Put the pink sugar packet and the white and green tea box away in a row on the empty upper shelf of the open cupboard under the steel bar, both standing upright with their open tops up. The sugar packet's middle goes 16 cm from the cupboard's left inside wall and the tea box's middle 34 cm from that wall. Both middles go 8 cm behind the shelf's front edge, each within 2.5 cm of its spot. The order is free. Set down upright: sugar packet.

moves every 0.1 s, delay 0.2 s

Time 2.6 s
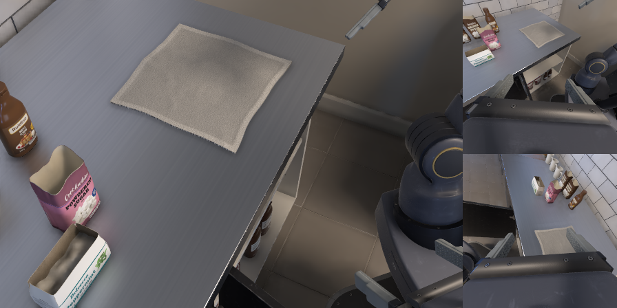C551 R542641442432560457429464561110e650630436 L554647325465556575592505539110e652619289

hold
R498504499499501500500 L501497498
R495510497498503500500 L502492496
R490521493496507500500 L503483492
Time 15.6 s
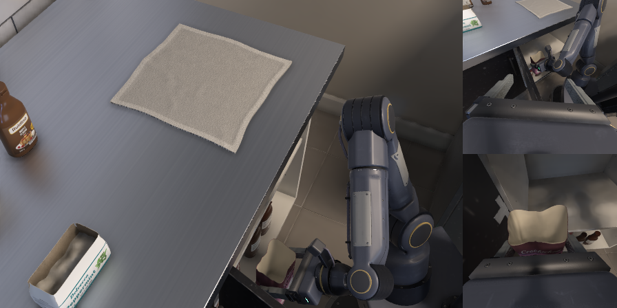C551 R524762377426556537545500589087e571693425 L558696313465556575592504539110e649690289

R501508501e502515503 L501510501e498515500
R501503501e501507502 L501505500e499507500
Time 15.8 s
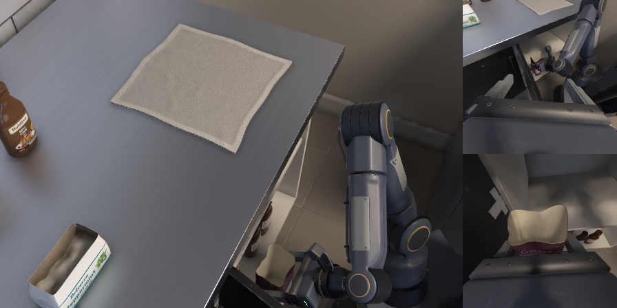C551 R524765377426556537545500589087e572698425 L558699313466556575592505539110e648695289

R501500500
R502499499500499501500
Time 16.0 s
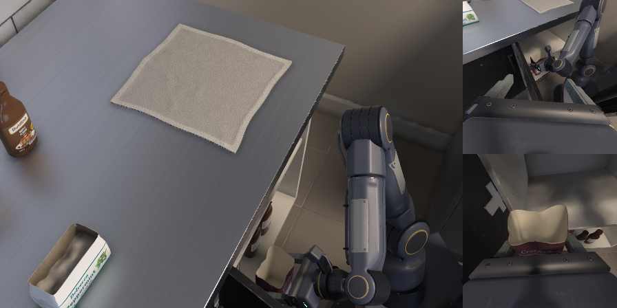C551 R524766377426556537545500589087e572700426 L558701313465556575592505539110e648697290

hold
R501499500
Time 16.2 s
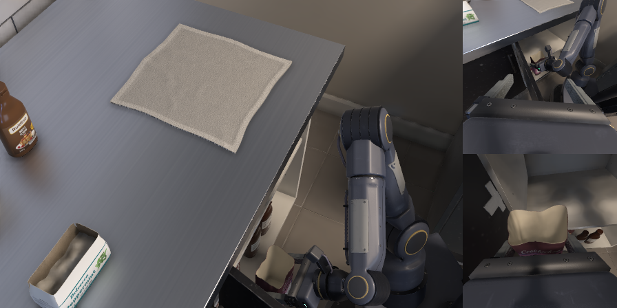C551 R524766377426556537545500590087e572700425 L558701313466556575592505539110e648697290

hold
R500501501 L501500501
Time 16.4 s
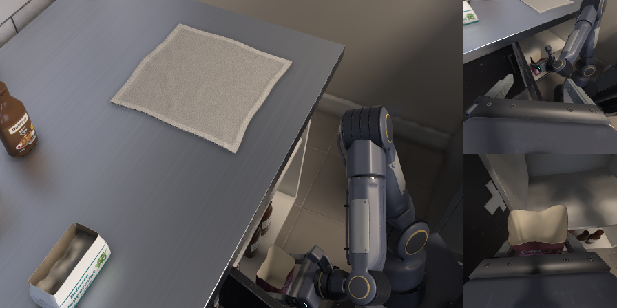C551 R524766377425556537544500590087e572700425 L558701313466556575592505539110e648697290

R499506503
R496512507
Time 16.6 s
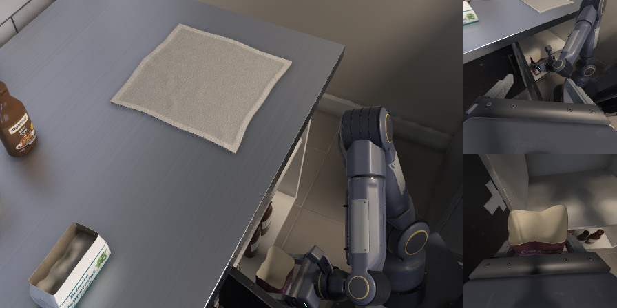C551 R524767377425556537544500590087e572700425 L558701313465556575592505539110e648697289

R487518517500501500500
R478521527
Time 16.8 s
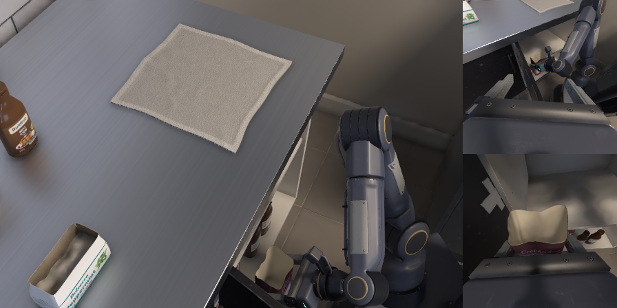C551 R523770378425556537544500590087e571700425 L558701313465556575592505539110e648697289

R471518534500500500500
R467512538
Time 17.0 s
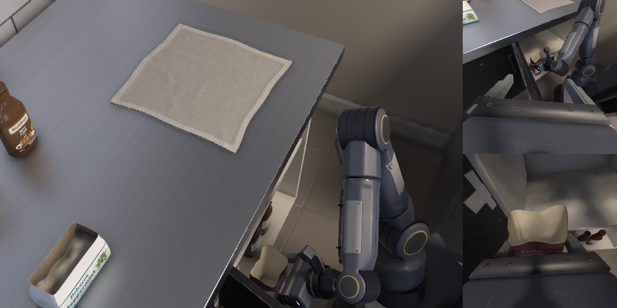C551 R518774383426556537545500589087e571701427 L558701313465556575592505539110e648697289

R465507540
R465504540
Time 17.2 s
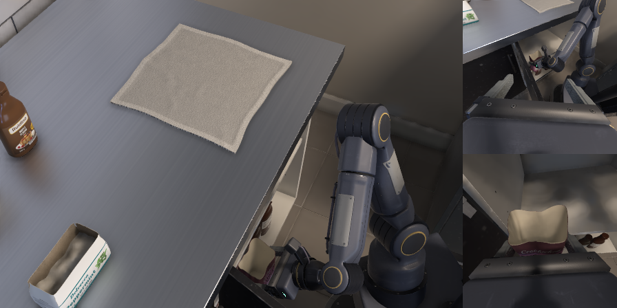C551 R511778391426556537544500590087e573701431 L558701313465556575592505539110e648697289

R464502541
R466500539500499500500
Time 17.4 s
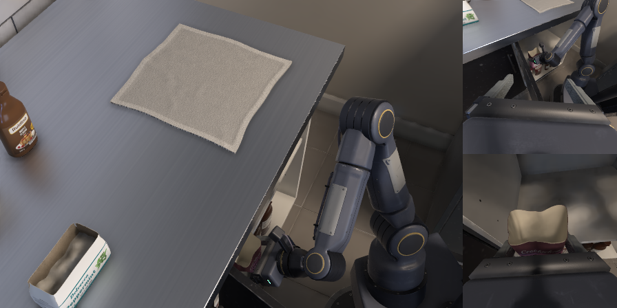C551 R503780400426556537545500590087e575701435 L558701313465556575592505539110e648697289

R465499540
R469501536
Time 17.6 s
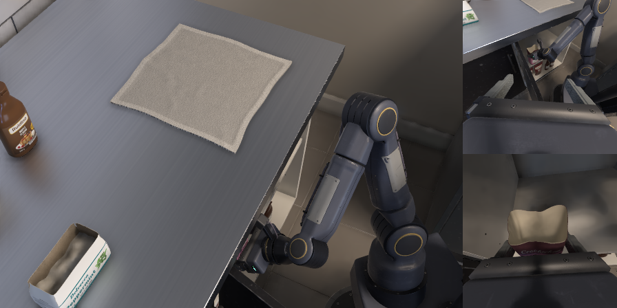C551 R496780408426556536544500590087e577701437 L558701313465556575592504539110e648697289

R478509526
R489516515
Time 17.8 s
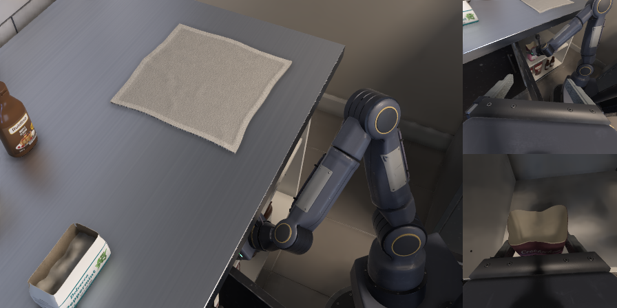C551 R489781415425556536544500590087e577701439 L558701313465556575592505539110e648697289

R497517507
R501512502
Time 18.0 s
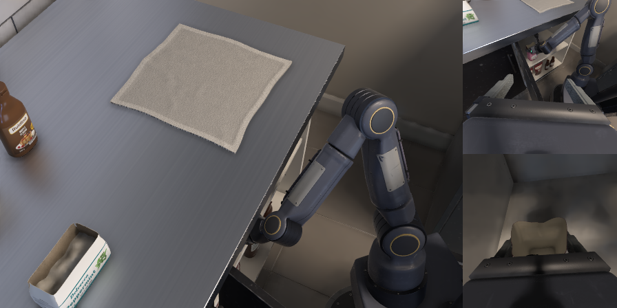C551 R486784419425556536543500590087e575702439 L558701313465556575592505539110e648697289

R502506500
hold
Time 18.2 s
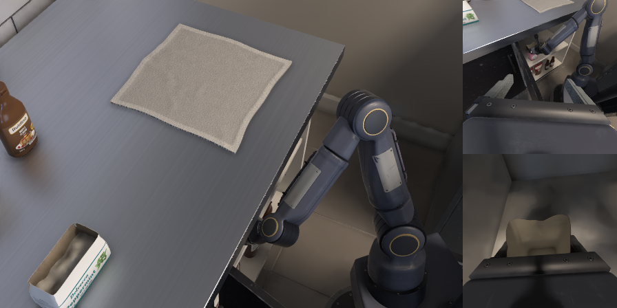C551 R486787419425556536544500590087e573703439 L558701313465556575592505539110e648697289

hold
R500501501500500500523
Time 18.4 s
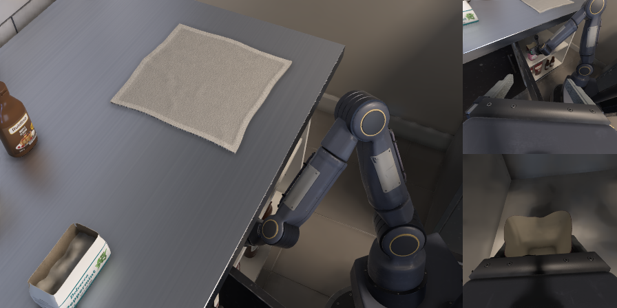C551 R486787419425556536544500590087e572703439 L558701313465556575592505539110e648697289

hold
hold
hold
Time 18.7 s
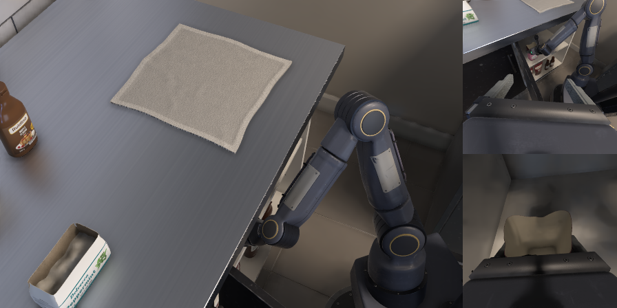C551 R486787419425556536544500590088e572703439 L558701313465556575592505539110e648697289

hold
hold
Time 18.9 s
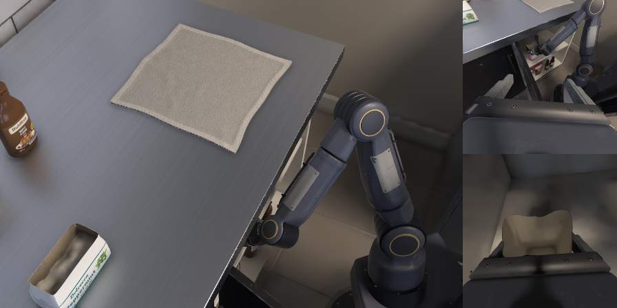C551 R486788419426556536544500590110e572703439 L558701313466556575592504539110e648697289

R501499500
R505498498
R510496495
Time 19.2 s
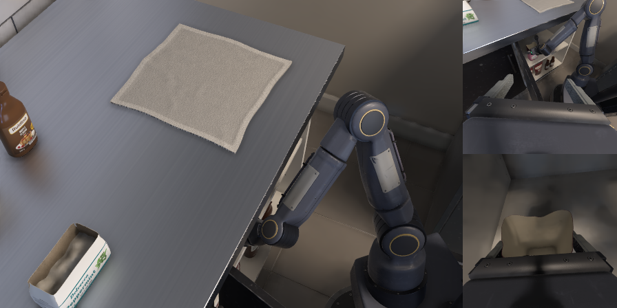C551 R486788419425556536544500590110e572703439 L558701313466556575592505539110e648697289

R520492490
R531488485
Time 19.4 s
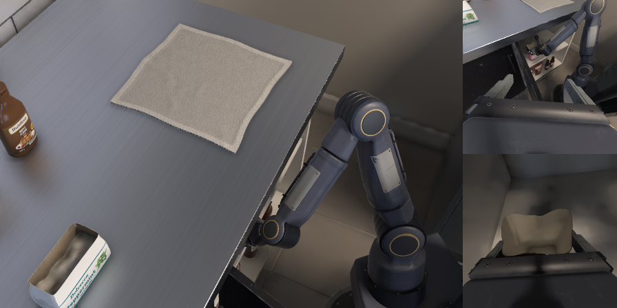C551 R488787418425556536544500590110e573703439 L558701313465556575592505539110e648697290

R537485480500499500500
R539482475500498500500
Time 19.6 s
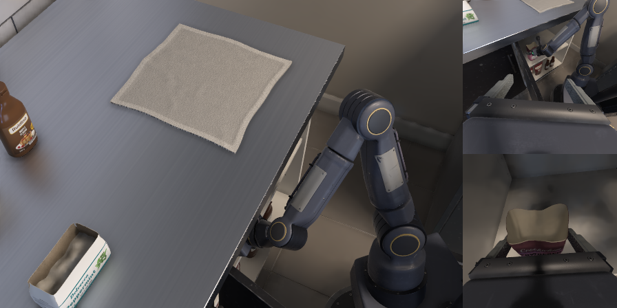C551 R494785415425556536544500590110e577701438 L558701313466556575592504539110e648697289

R535479469500496500500
R529477464500494499500
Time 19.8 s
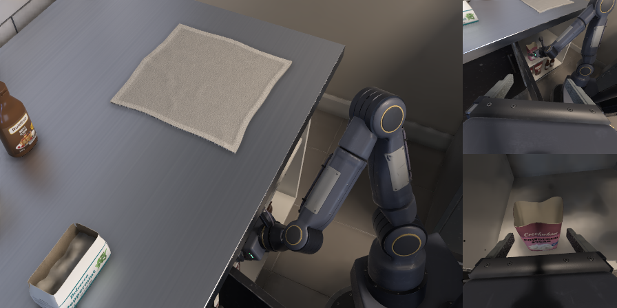C551 R502781410425556535542500591110e583699438 L558701313466556575592504539110e648697290

R525475461500492499500
R524473460500491500500
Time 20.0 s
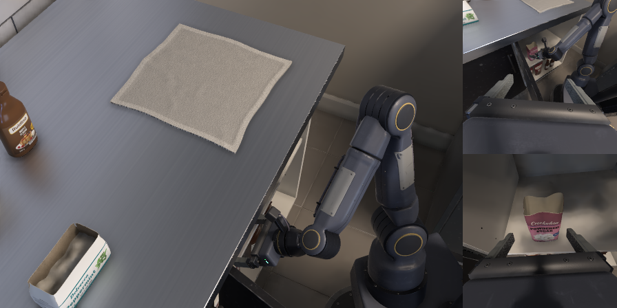C551 R508777403424556532538500592110e587698438 L558701313466556575592504539110e648697290

R523474461499491500500
R523475462499491499500
